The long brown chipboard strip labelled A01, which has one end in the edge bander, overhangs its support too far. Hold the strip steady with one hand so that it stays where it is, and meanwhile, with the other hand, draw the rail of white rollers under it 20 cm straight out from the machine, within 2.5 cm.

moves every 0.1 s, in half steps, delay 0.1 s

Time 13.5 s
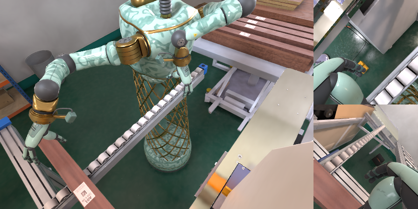C549 R410619312500600500433500425077t513495604i518584606m503584605e412591383 L511627383464588532435452558081t513510603i518411604m503410605e562559399

hold
hold
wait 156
done
